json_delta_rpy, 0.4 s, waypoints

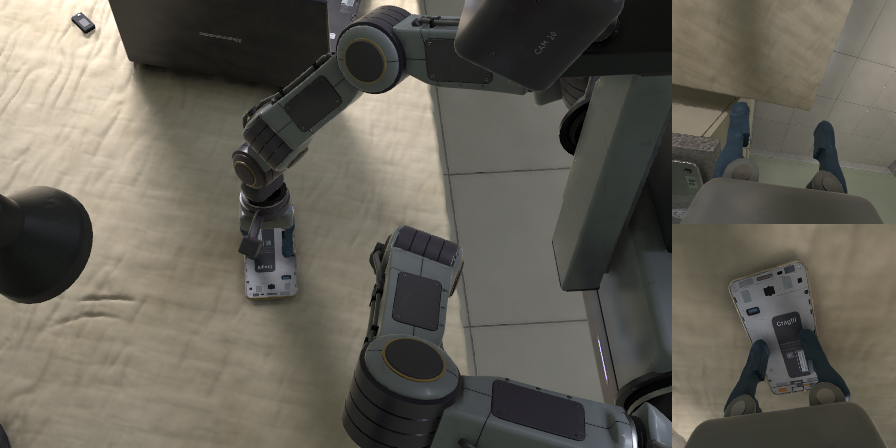R 415 -319 22, 0 17 -99, 100 1 0, 34. L 252 -38 205, -1 -4 -100, -100 4 1, 72. Camera 360 526 1411, -3 -53 -84, -100 6 -1

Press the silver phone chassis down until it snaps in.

{"right": {"position": {"x": -3.1, "y": 1.1, "z": 23.1}, "rotation": {"roll": -2.6, "pitch": -3.5, "yaw": 0.1}}, "left": {"position": {"x": 0.2, "y": 0.4, "z": 0.2}}}
